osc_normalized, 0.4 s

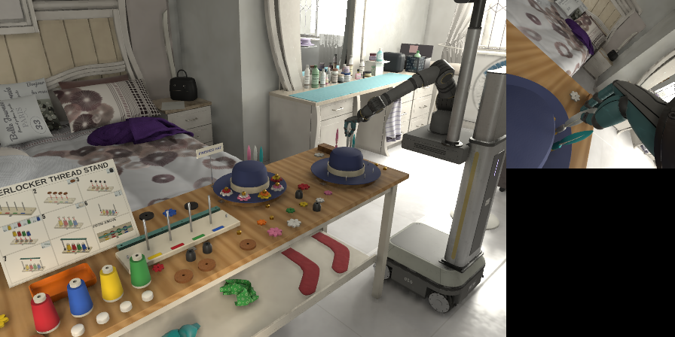R 310 452 173, 15 2 -99, 99 -7 15, 0, tips 12 33 103, 19 43 105, 5 44 105. Base. Camera -788 1922 784, 72 -57 -40, -63 -78 -2

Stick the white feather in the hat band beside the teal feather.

[0.005, -0.004, -0.054, 0.000, 0.000, 0.000, 1.00, 0.000, 0.000, 0.000, 0.000, 0.000, 0.000, 0.000, 0.000, 0.000, 0.000, 0.000, 0.000]
